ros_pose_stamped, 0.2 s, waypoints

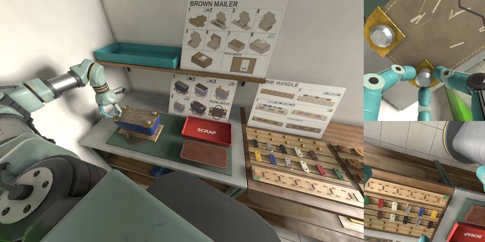R 330 -347 1117, 0 0 -100, 0 100 0, 142, tips 0 -82 147, 71 41 147, -71 41 147. L 328 601 959, 0 0 -100, 9 -100 0, 28, tips 0 22 146, 19 -11 147, -19 -11 147. Base. Camera 93 41 1413, 60 35 -72, 50 -86 0
right_pose: {position: {x: 0.3299, y: -0.3472, z: 1.1173}, orientation: {x: 0.000, y: 1.000, z: -0.001, w: 0.001}}
right_gripper: {position: 0.1421}
right_thumb: {thumb_x: 0.0000, thumb_y: -0.0818, thumb_z: 0.1467}
right_index: {index_x: 0.0707, index_y: 0.0408, index_z: 0.1467}
right_middle: {middle_x: -0.0707, middle_y: 0.0408, middle_z: 0.1467}
left_pose: {position: {x: 0.3282, y: 0.6009, z: 0.9586}, orientation: {x: -0.999, y: -0.046, z: -0.001, w: 0.002}}
left_gripper: {position: 0.0279}
left_thumb: {thumb_x: 0.0000, thumb_y: 0.0219, thumb_z: 0.1464}
left_index: {index_x: 0.0189, index_y: -0.0111, index_z: 0.1467}
left_middle: {middle_x: -0.0190, middle_y: -0.0111, middle_z: 0.1470}
base: {forward: 0.0000, left: 0.0000, turn_left: 0.000}

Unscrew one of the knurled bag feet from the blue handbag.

left_pose: {position: {x: 0.3284, y: 0.6010, z: 0.9570}, orientation: {x: -0.979, y: 0.205, z: -0.001, w: 0.001}}
left_gripper: {position: 0.0195}
left_thumb: {thumb_x: 0.0000, thumb_y: 0.0179, thumb_z: 0.1464}
left_index: {index_x: 0.0149, index_y: -0.0081, index_z: 0.1467}
left_middle: {middle_x: -0.0140, middle_y: -0.0081, middle_z: 0.1470}
base: {forward: 0.0000, left: -0.0001, turn_left: 0.000}
